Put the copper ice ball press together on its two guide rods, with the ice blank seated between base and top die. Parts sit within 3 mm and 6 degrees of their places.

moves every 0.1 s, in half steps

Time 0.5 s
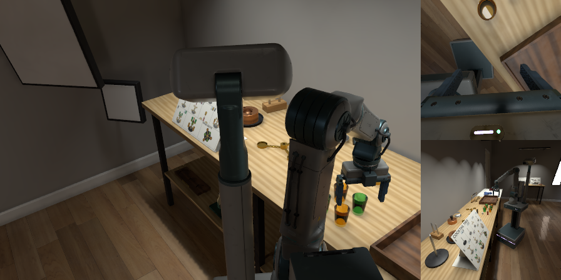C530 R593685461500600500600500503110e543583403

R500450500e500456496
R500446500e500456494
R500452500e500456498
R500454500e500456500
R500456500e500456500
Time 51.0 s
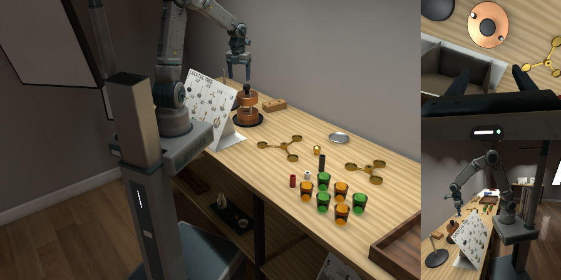C530 R520669675500600500586500448080e462560631

done
